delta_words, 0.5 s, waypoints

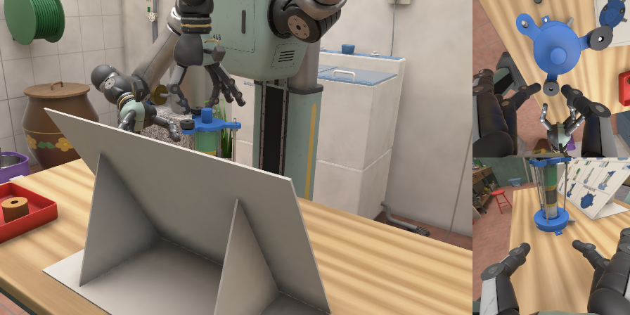R -179 346 1019, 57 34 -74, -79 0 -61, 70, tips 0 -44 145, 23 103 129, 0 43 146, -23 102 129. L -76 230 907, 0 100 0, -87 0 -49, 33, tips 0 26 145, 23 -92 137, 0 -25 147, -23 -89 140. Camera 438, 1 35 94, 100 -2 0

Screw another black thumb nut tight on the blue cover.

R right 0 open 1t500499500i500500500m500500500r500500500 L right 0 ccw 63 open 1t500501500i500490492m500500500r500487489
